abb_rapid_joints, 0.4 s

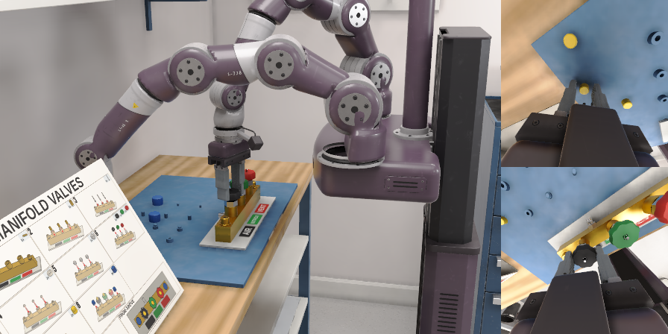R joints -43 25 30 95 0 30 66, 342 71 114, 0 0 -100, -38 -92 0, 43. L joints 9 59 22 54 0 44 -50, 568 274 26, 0 0 -100, -65 -76 0, 31. Torso joints 789. Base. Camera -32 1356 590, 23 -93 -30, -97 -24 -2
T_ROB_R: MoveAbsJ [-42.8,25.4,30.2,95.0,-0.1,29.5,65.5], vmax, fine, tool0;
T_ROB_R: g_MoveTo 43.3;
T_ROB_L: MoveAbsJ [9.4,59.5,22.4,53.9,0.1,44.0,-49.7], vmax, fine, tool0;
T_ROB_L: g_MoveTo 31.3;
Set_torso [789.1];
Set_base [0.0,0.0,0.0];

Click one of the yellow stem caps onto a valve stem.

T_ROB_R: MoveAbsJ [-42.9,25.5,30.2,94.9,-0.1,29.5,65.6], vmax, fine, tool0;
T_ROB_R: g_MoveTo 37.4;
T_ROB_L: g_MoveTo 0.3;
Set_base [0.0,-0.1,0.0];
